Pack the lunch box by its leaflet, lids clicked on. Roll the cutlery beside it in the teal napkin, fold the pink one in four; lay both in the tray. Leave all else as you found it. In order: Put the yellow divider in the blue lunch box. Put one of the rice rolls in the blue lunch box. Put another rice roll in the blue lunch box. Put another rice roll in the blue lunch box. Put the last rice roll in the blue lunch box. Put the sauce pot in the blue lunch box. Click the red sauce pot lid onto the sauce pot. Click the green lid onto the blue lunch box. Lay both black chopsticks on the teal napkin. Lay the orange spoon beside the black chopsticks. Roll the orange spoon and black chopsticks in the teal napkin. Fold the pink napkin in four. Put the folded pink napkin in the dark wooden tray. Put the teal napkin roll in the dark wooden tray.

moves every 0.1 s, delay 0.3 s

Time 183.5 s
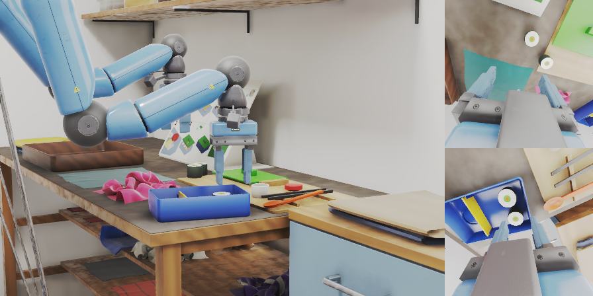C507 R509564628500600500599500514048e435529615 L468549758500600500556500417094e400515725

R523498461500510500500
R523498460500510499500
R522497462499509499503
R517498470499507500500
R511498480500505500500
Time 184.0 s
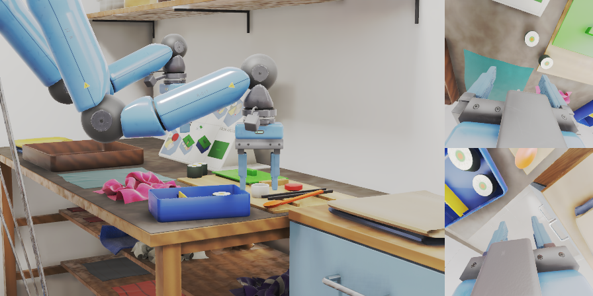C507 R521563609499600501600501496052e444526610 L468549759500600500556500417094e400515725

R505499490500503500500
hold
R500499500
hold
hold
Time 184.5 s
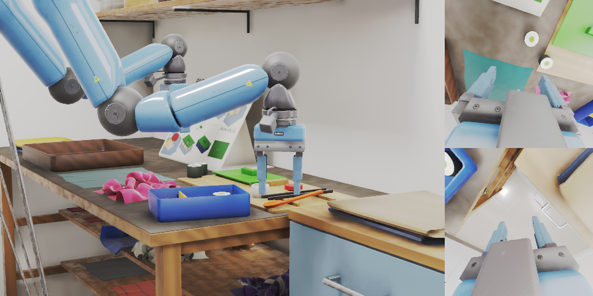C507 R529563594500600501599501484055e452523606 L468549758500600500556500417094e400515725

hold
L506505501500502500494
L513512503500504500482
L520518505500506500500
L525523506500507500470
L527524506500508500500
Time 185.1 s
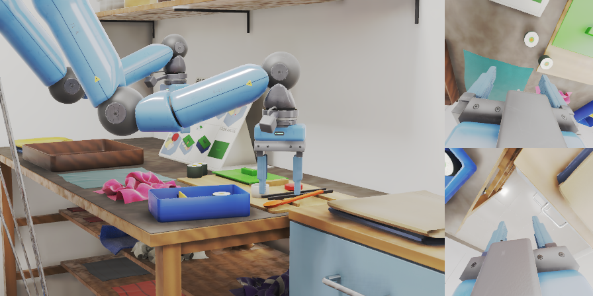C507 R529562594500600500599500484055e452523606 L469550759500600500555500416094e401515725

L525524506500508499485
L519523504500505499500
L511522502500503499500
L505517501
L502511501
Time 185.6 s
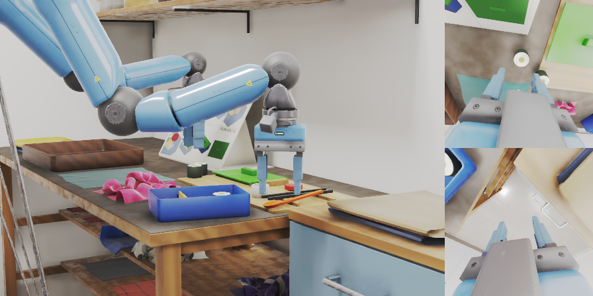C507 R529562595500600500599500484055e452523606 L482562762499600500543500410058e410506728

L500505500
L500502500501500500497
L500500500501500500497
hold
hold
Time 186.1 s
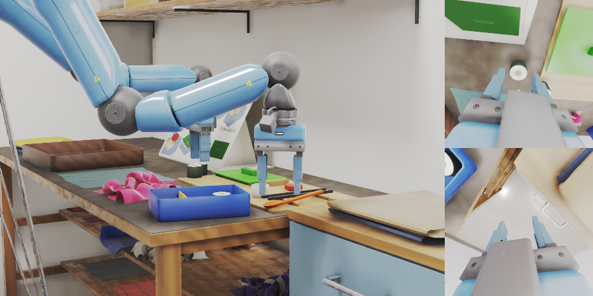C507 R529562595500600500599500484055e452523606 L485571762500600499541499409058e413503729

hold
L500504500
L500509500500500500497
L500514500
L500517500500500500497
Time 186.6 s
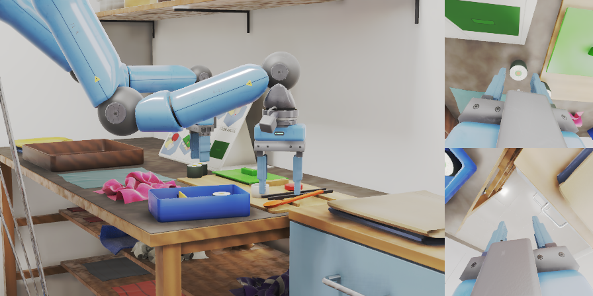C507 R529562595500600500599500484055e452523606 L485571762500600500541500409055e413503729

L500514500
L500509500
hold
hold
hold
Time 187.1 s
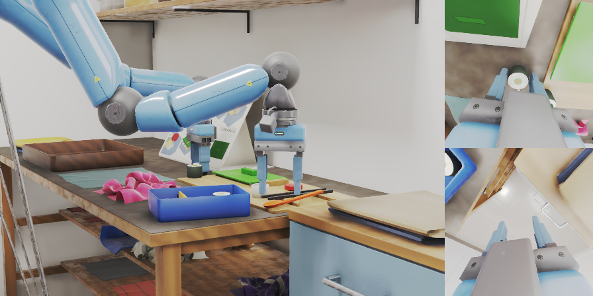C507 R529562595500600500599500484055e452523606 L485578762500600500541500409049e415501730

hold
L500500500500500500497
L500500500500500500496
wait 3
L499500500500500500497
hold
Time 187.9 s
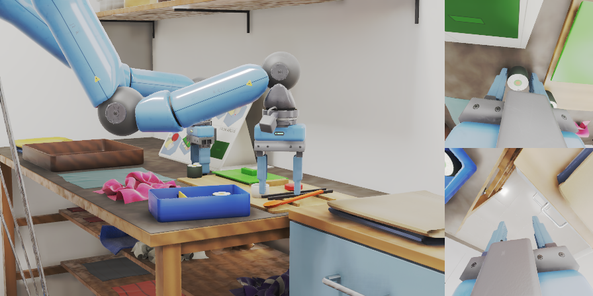C507 R529562595500600500599500484055e452523606 L485579762500600500541500409045e415501730

L500500500500500500497
hold
hold
hold
L499499500500500500497
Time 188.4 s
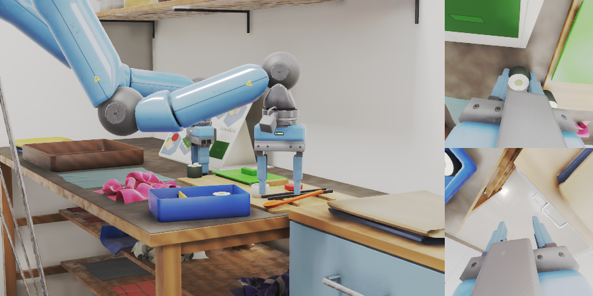C507 R529562595500600500599500484055e452523606 L485579762500600500541500409040e415501730

L499499500500500500496
L500500500500500500509
L500500500500500500497
L500499500500500500496
L500499500500500500509
hold
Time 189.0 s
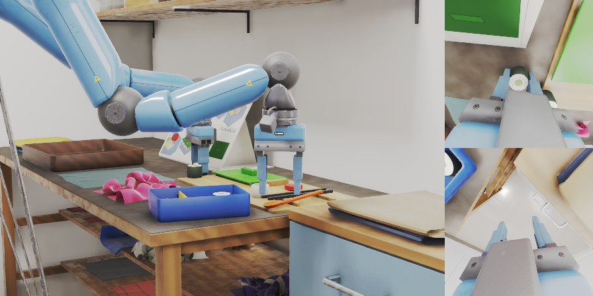C507 R529562595500600500599500484055e452523606 L485579763500600500541500409037e415501730

hold
L500500500500500500509
hold
hold
L499498500
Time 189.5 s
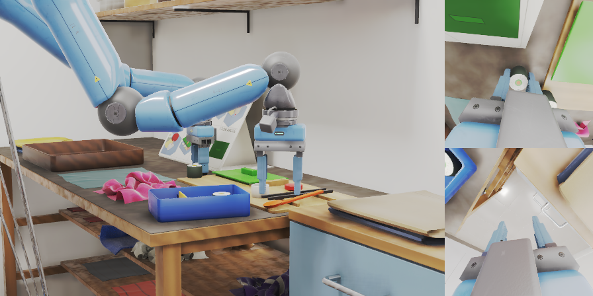C507 R529562595500600500599500484055e452523606 L485579763500600500541500409036e415501730

L499497500
L500495500
L500493500
L500493500
L500494500
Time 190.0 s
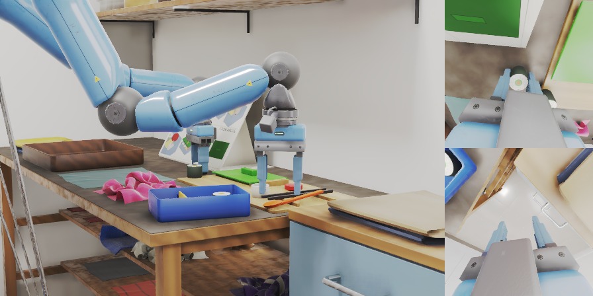C507 R529562595500600500599500484055e452523606 L485578763500600500541500409036e415501730

L500494500
hold
L500498500
hold
hold
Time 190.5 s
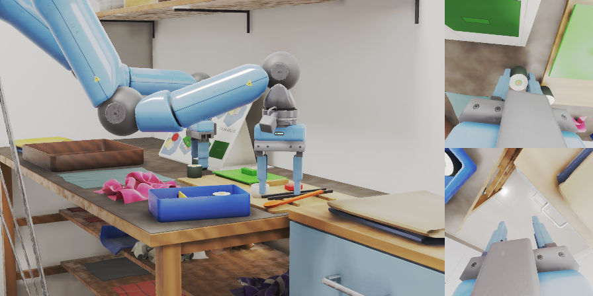C507 R529562595500600500599500484055e452523606 L485575763500600500541500409036e414502729

hold
L500495500
L500490499
L499486499
L500484497
L501485490
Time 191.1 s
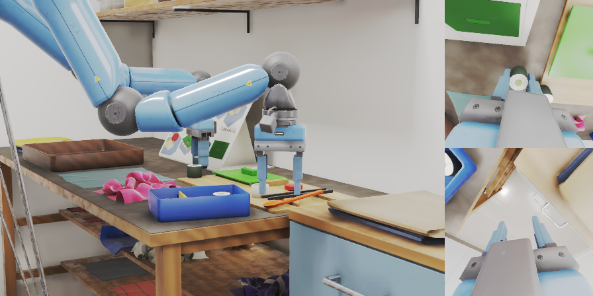C507 R529562595500600500599500484055e452523606 L485574763500600500541500409036e414502729

L502488481
L503493475
L504498471
L505500470
L505499469
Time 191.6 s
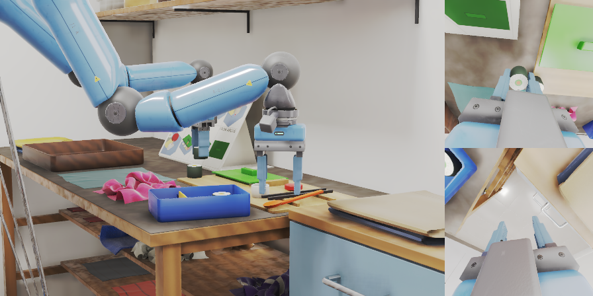C507 R529562595500600500599500484055e452523606 L486566757500600500541500409036e412505727

L504499469
L504500469
L505500470
L504500470
L504501470
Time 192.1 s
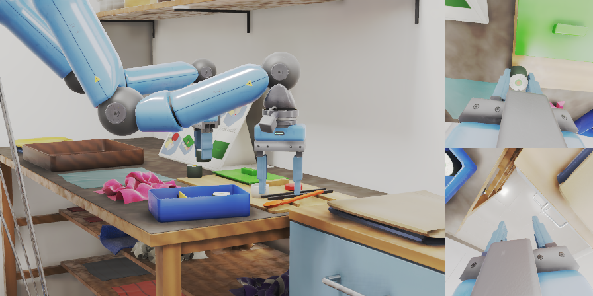C507 R529562595500600500599500484055e452523606 L488566740500600500541501409036e412508718

L504503472
L503507480
L501511490
L500513496
L500513499
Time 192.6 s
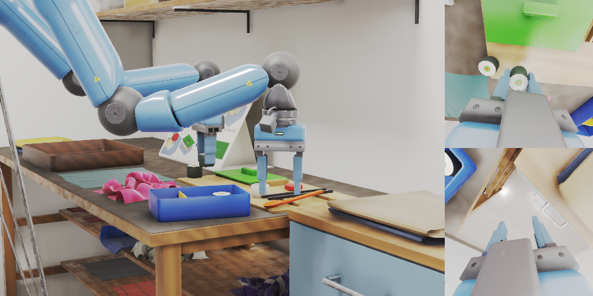C507 R529562594500600500599500484055e452523606 L491567724500600500541501409036e412509711

L500512500
L500512500
L500510500
L500506500
hold
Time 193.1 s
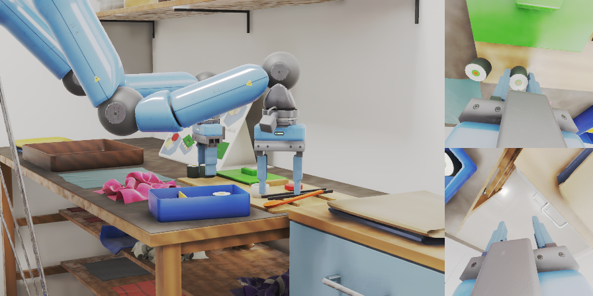C507 R529562595500600500599500484055e452523606 L491575722500600500541500409036e413509710

L499501500
hold
hold
L500500500500500500514
hold
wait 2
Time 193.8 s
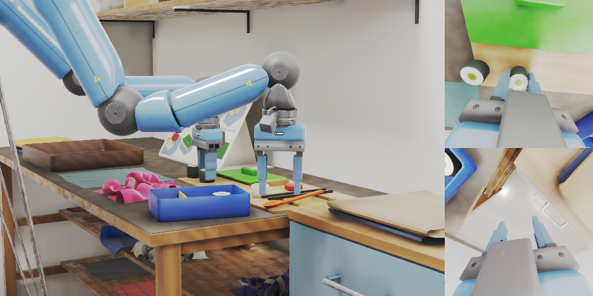C507 R529562594500600500599500484055e452523606 L491577722500600500541500409036e413509710

hold
hold
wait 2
R497500511500499500500 L500493500
R493500523500498500500 L500486500
R489500534500496500500 L499479500
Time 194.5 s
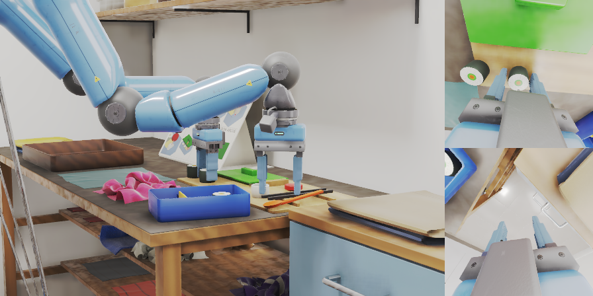C507 R529562594500600500599500484055e452523606 L491577722500600500541500409050e413509710

R487500541500495500500 L497475502
R486500544500495500500 L489475510501499498500
R486500545500495500500 L481478518502497497500
R485500545500495500500 L473482524503496496500
R486500544500495500500 L469486529504495495500
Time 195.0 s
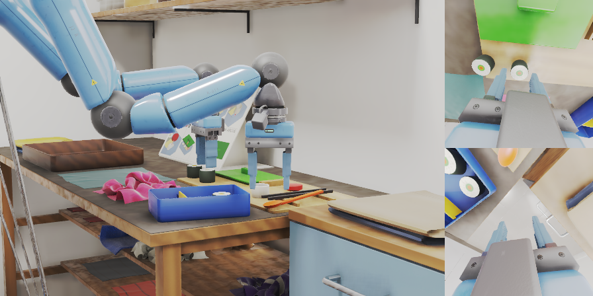C507 R524563611500600500600500491055e448525610 L490567723500600501541500409050e412510710

R486501544501495500500 L467488530504495495500
R486501544501495500500 L467488530504495495500
R486500544500495500500 L467488530504495495500
R487500545500495500500 L467487530504495496500
R487500545501495500500 L468487530504495496500
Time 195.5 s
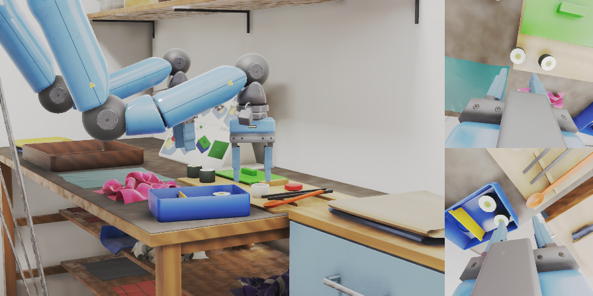C507 R516563636500600500600500500055e442527618 L475558737510599507548502412050e396520712

R487501544501496500500 L468488529504495495500
R486501544501496500500 L468487529504495495500
R486501544500496500500 L467487530504495495500
R487501545500496500500 L467487530504495495500
R487500545501496500500 L468487530504495495500
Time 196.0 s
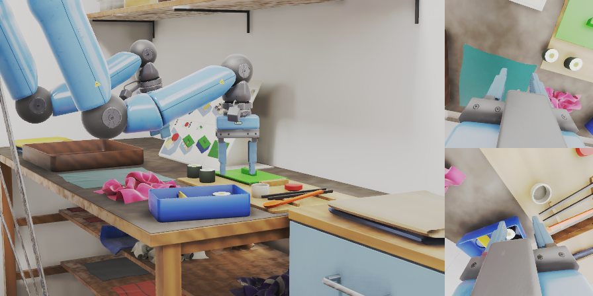C507 R509564661500600500600500509055e440527625 L457551754518597516557503418050e381527714

R487500544501496500500 L468487530504495495500
R487501544500496500500 L467487530504495495500
R487501545500496501500 L468487530505495495500
R487500545501496500500 L468487529505495496500
R487500544501496500500 L467487529504495496500
